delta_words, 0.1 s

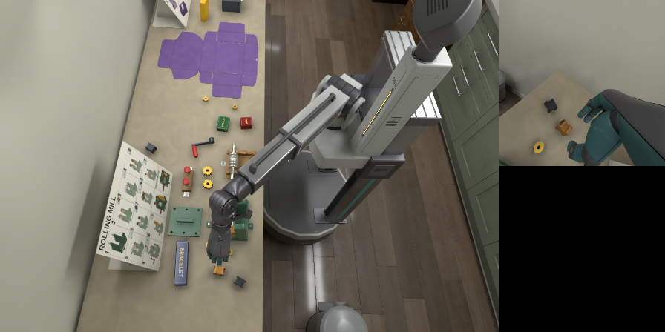R -13 1194 295, 0 100 9, -7 9 -99, 44, tips 15 18 122, 21 77 123, 4 77 123, -13 77 119, -27 79 107. Base. Camera 1370, 6 88 47, 100 -6 0

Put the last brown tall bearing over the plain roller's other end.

R left 8 down 43 near 32 tipaway 1 cw 4 close 1t500501500i500500500m500500500r500500500l500500500 B500500500
